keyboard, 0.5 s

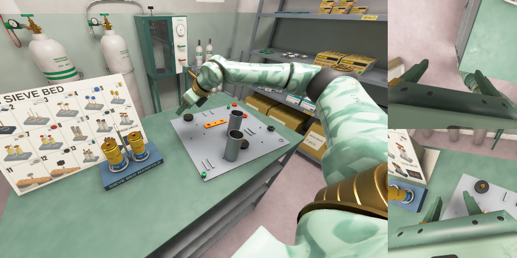R -45 311 498, -52 80 28, 47 0 88, 51. L -515 228 -51, 0 100 0, 83 0 56, 110. Base. Head -34 40. Camera 460, 0 65 76, 100 0 0

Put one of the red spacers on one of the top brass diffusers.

R> d84 f25 w76 i1 e20 j1
